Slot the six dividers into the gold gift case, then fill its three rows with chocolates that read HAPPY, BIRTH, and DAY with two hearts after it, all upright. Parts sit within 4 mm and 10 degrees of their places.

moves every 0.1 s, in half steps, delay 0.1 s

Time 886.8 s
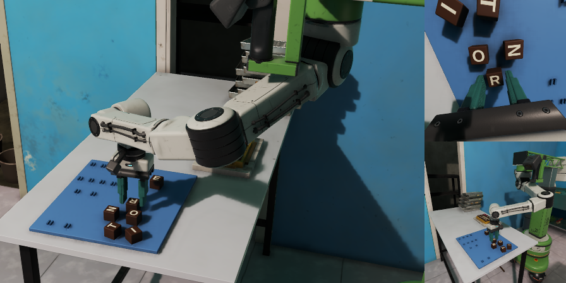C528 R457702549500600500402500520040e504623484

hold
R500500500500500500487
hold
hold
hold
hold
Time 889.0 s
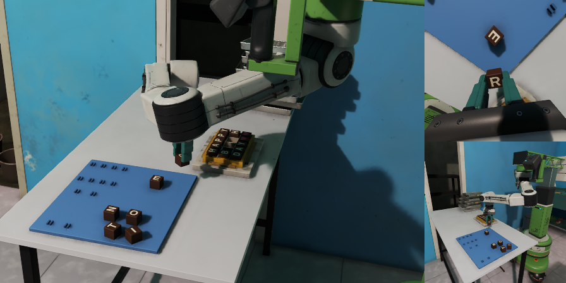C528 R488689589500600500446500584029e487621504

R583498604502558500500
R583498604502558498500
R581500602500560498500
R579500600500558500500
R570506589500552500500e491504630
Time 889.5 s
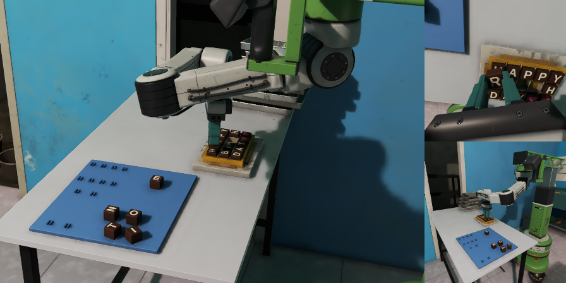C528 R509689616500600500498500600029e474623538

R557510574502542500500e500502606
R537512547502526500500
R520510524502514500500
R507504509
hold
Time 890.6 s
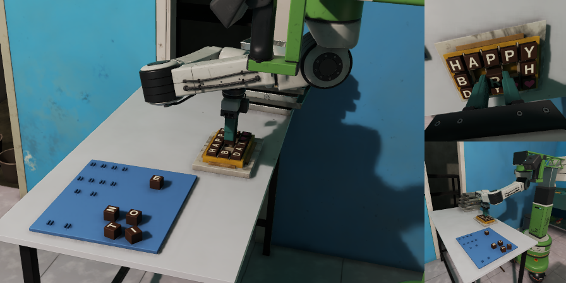C528 R520694630500600501525499597029e474626562

R500526500
R500518500
R500508500
hold
hold
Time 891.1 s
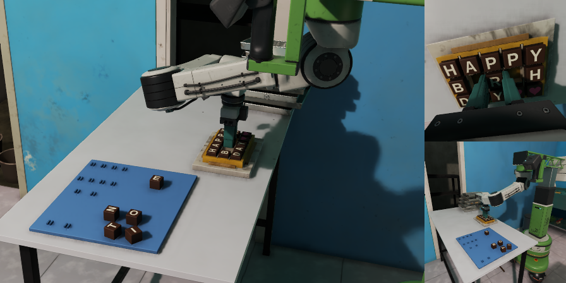C528 R520699630500600501525499597029e475629561

R500500500500502500508
hold
hold
hold
hold
hold
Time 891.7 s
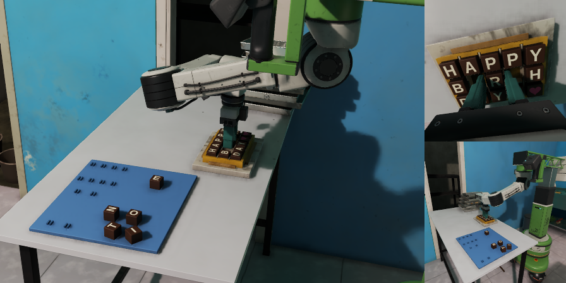C528 R520699630500600501526499597037e475629561

R500492500
R500480500
R497470492500498500500
R491466479500494500500
R477472456500488500500
R459486425498482500500
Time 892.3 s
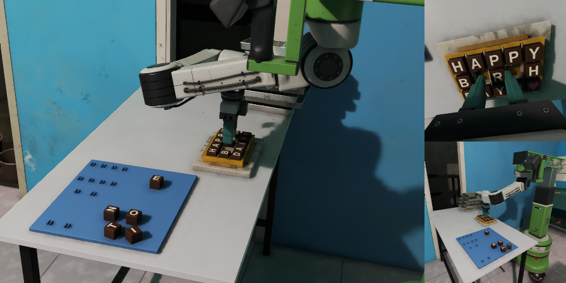C528 R519694628500600501524499597037e474626559

R447496400498478500500e503484372
R442500388500474500500e515476353
R438500383500472500500
R436500381500472500500
R436500381500472500500
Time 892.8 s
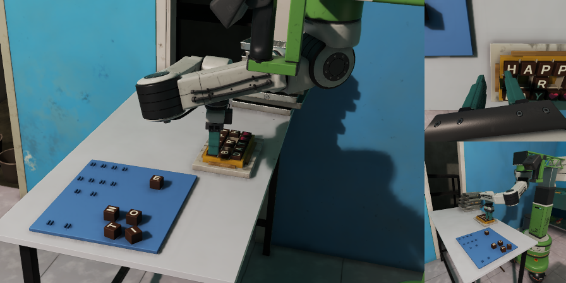C528 R505692603500600501504499600037e477621526

R436500381498472500500
R436498381498472500500e585500372
R436498381500472500500e597510383
R438500381500472500500e598506397
R438500383500474500500e594512419
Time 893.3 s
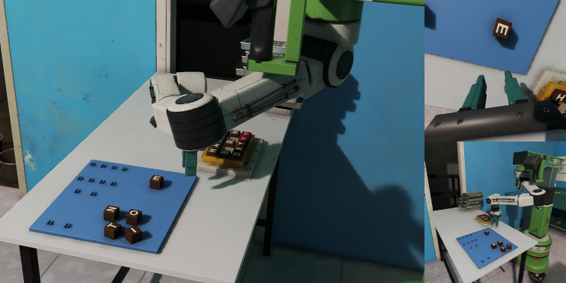C528 R489692571500600501478499598037e497619490

R436500383498474500500e587512432
R436500381498472500500e576500445
R436502381500472500500e563490458
R438508381500472500500e552494470
R442514390498474502500e540498479
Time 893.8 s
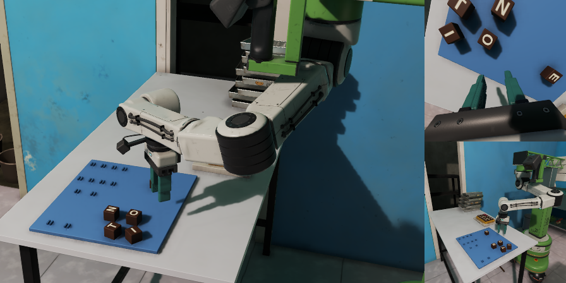C528 R472693540500600501455500589037e519620473

R449520406500478502500e527504488
R463522431500484500500
R479516458500490500500
R489510483
R496504494498498502500
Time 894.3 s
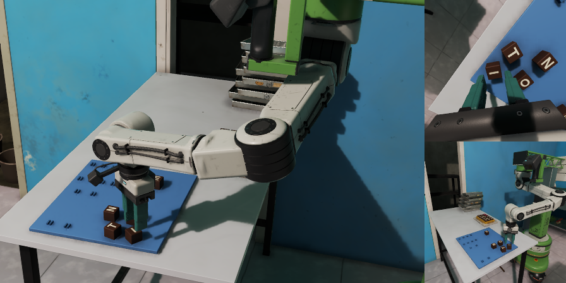C528 R461697519501600501440500580037e526621470

hold
hold
hold
R500508502
R500516502
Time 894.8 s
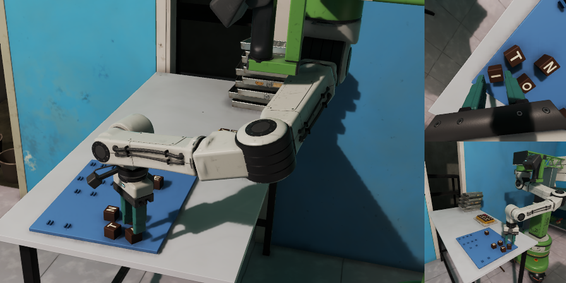C528 R461698518500600500439500580037e526621470

R500518502
R500514502
hold
R500502500
hold
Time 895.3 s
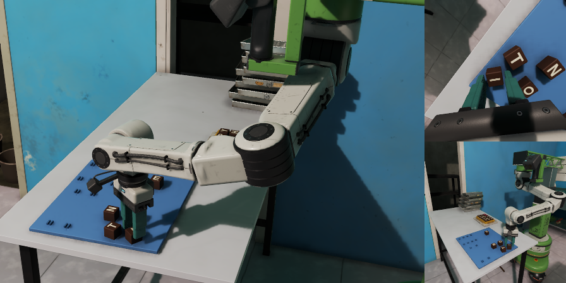C528 R461701518500600500439500580037e526624471

hold
R500500500502500500490
hold
R500498500500500500500
hold
hold
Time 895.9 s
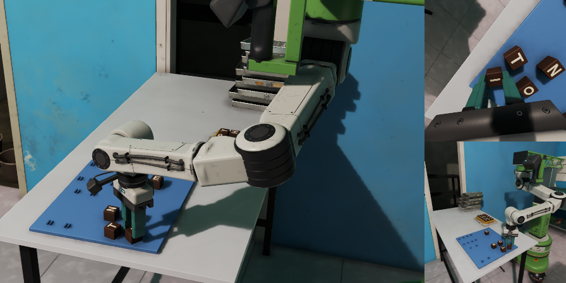C528 R461701518500600500439500580030e526624471

hold
R500492500
R500480500
R502462502
R504448504
R513446521500496500500
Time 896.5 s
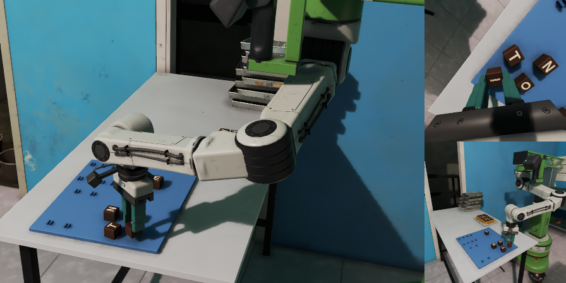C528 R461696518500600500439500580029e526622470

R525454546500492500500e494492502
R541470575500486500500e485502507
R553486596500482498500
R562496609500480498500
R564500615500480500500
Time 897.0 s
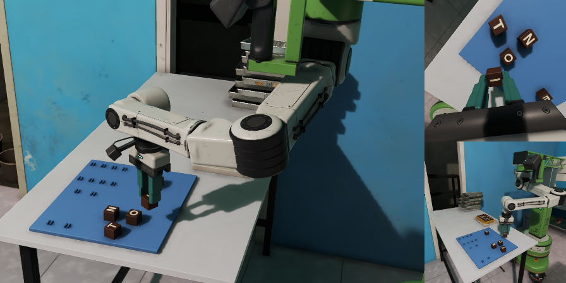C528 R470688535500600500431500572029e523620471

R566500617500478500500
R566500617500478500500
R566500617500478498500e425532563
R564500617500478498500e420534576
R564500617500478500500e417534594
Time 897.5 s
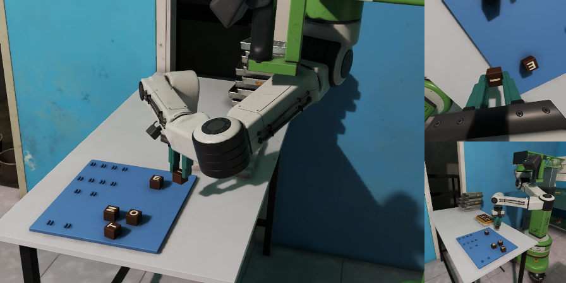C528 R487688566500600500418500558029e507627483

R566500615500478500500
R566498615500478500500
R564500615502478500500
R566500617502478500500e440522642
R566500615500478498500e439488652
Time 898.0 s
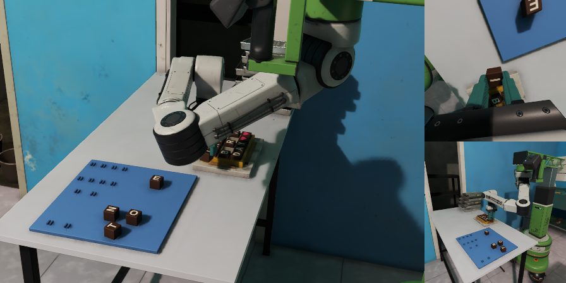C528 R504688597500600500409500541029e487637513

R560502609500480500500e454486645
R551508594502482500500e479506623
R539510569502486500500
R523510540
R509508517
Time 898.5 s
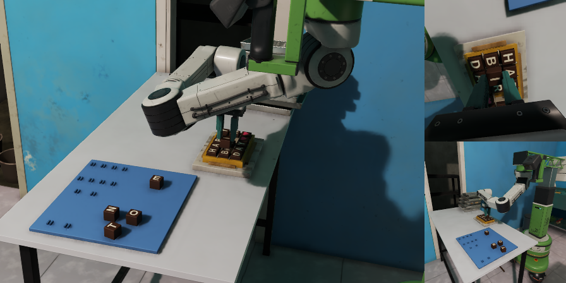C528 R517689620500600500404500526029e477638547

R502504504500498500500
hold
hold
hold
R500508500498502500500
R500516500496502500500
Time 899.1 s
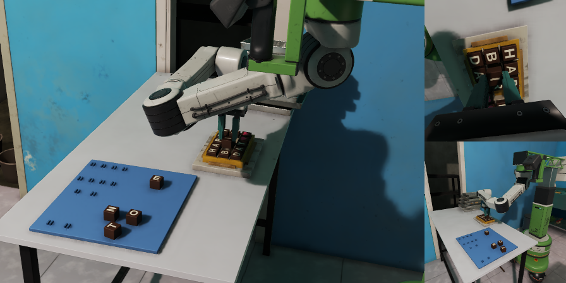C528 R518690621500600500403500525029e478639549

R500524500
R500524500
R500522500
R500514500
R500506500
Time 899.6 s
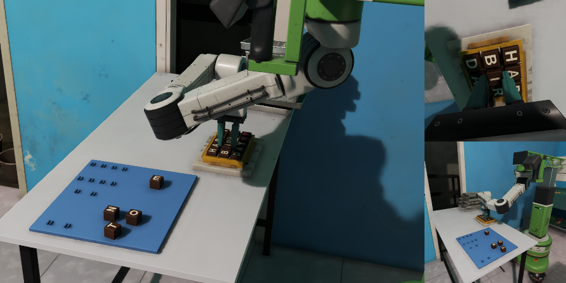C528 R518696621500600498403501526029e479642550

hold
hold
R500500500500500500511
hold
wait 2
R500496500
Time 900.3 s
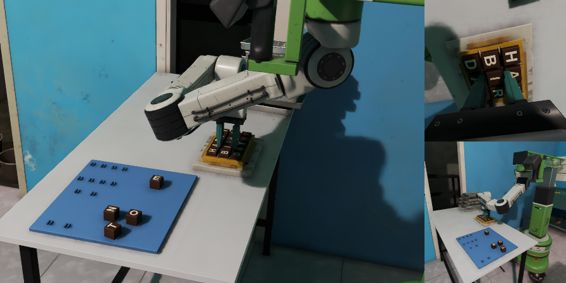C528 R517697622500600498403501526040e479642549

R500488498
R495478492
R480476470500502500500
R462482445500504500500
R444490420500506500500
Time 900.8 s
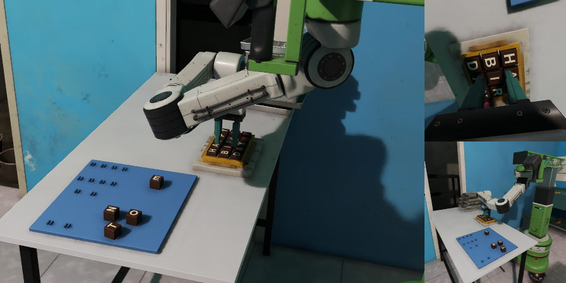C528 R516693619500600498404501527040e478640546

R431496401500506500500e518466365
R424500390500506500500e531458354
R420500388500508500500
R422500388500508500500
R422498388500508500500
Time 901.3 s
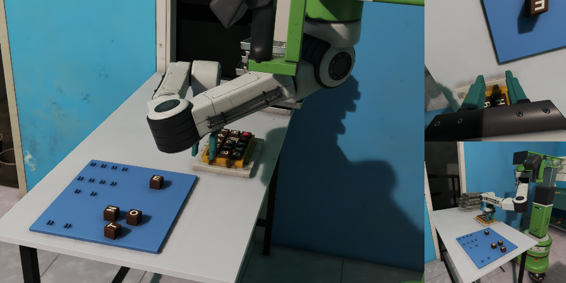C528 R498692594500600499405500532040e485631513

R422498388500508500500
R422500386500508500500
R422500386500508500500
R420498388500508500500e559468436
R420498390500508500500e550468449
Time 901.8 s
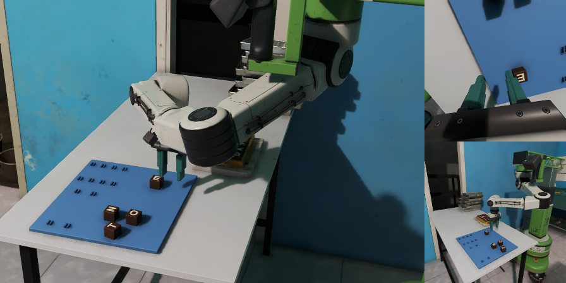C528 R478692564500600499408500539040e503623486

R422500388500508500500
R422504388500508502500
R424510390500508502500
R431518403500508502500
R442524420500506500500e506504496
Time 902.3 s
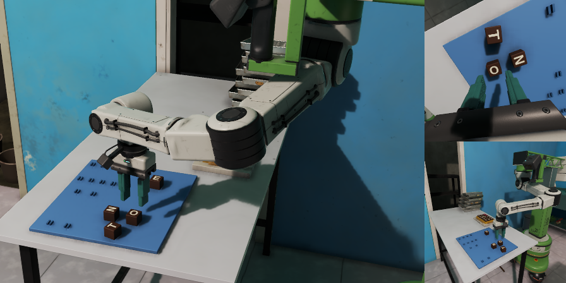C528 R457693534500600500411500545040e514619476

R462520447500504500500
R480514472
R495506492
R498502498
hold
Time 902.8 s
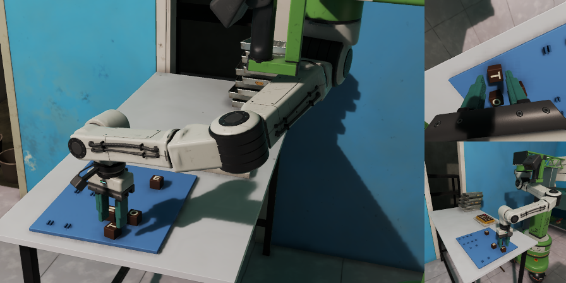C528 R448698522500600500412500548040e514620476

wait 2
R500508500
R500516500
R500518500
R500514500
hold
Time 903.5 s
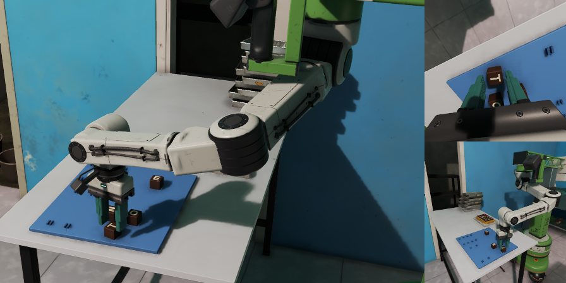C528 R448700522500600500412500548040e514622477

hold
hold
R500500500500500500487
hold
hold
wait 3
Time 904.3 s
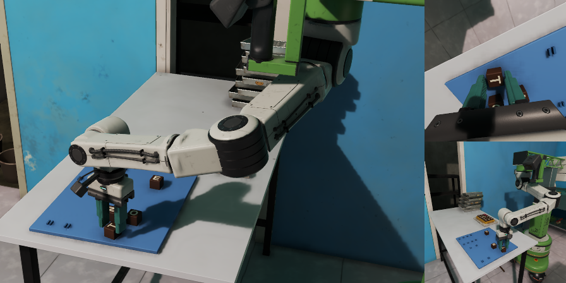C528 R448701522500600500412500548033e514623477

hold
hold
R500490500
R500476500
R502460504
R505446508e507484492
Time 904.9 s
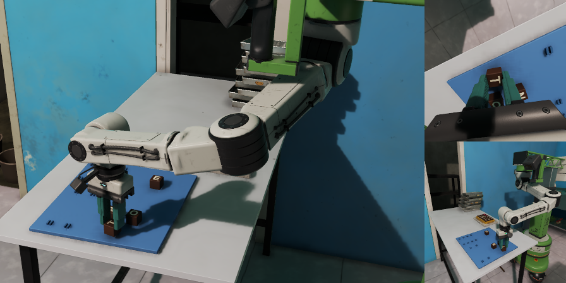C528 R448698522500600500412500548029e514622476

R516446523e506494494
R533456548500496500500e502498498
R549474578500494500500e492500505
R563488601500494500500e481502513
R572496611500494500500
